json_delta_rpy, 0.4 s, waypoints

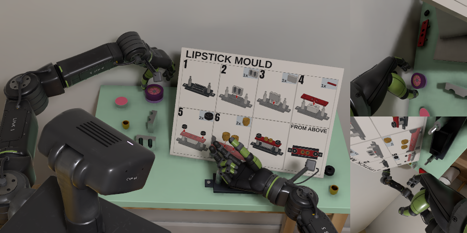R 433 -95 188, 1 80 60, 25 58 -78, 72, tips 15 3 125, 24 90 125, 6 90 125, -10 40 66, -21 39 60. L 663 228 78, 9 23 -97, -92 39 1, 68, tips 15 -5 125, 24 -89 125, 7 -89 125, -10 -40 66, -21 -39 60. Base. Camera -402 -402 1152, 63 33 -70, 48 -88 2

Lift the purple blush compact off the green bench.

{"right": {"position": {"x": 0.0, "y": -0.1, "z": 0.0}, "thumb": {"thumb_x": 0.1, "thumb_y": -0.3, "thumb_z": 0.0}, "index": {"index_x": -0.1, "index_y": 0.5, "index_z": 0.0}, "middle": {"middle_x": 0.0, "middle_y": 0.2, "middle_z": 0.0}, "ring": {"ring_x": -0.1, "ring_y": -0.4, "ring_z": 0.6}, "little": {"little_x": -0.6, "little_y": 0.0, "little_z": -0.6}}, "left": {"position": {"x": 8.6, "y": 7.6, "z": -52.1}, "rotation": {"roll": 0.0, "pitch": 0.2, "yaw": 0.0}, "thumb": {"thumb_x": 0.0, "thumb_y": -0.4, "thumb_z": -0.2}, "index": {"index_x": 0.1, "index_y": -0.3, "index_z": 0.0}, "middle": {"middle_x": 0.1, "middle_y": -0.2, "middle_z": 0.0}, "ring": {"ring_x": -0.1, "ring_y": -0.1, "ring_z": -0.4}, "little": {"little_x": 0.4, "little_y": -0.6, "little_z": -0.1}}, "base": {"forward": 0.0, "left": 0.1, "turn_left": 0.0}}
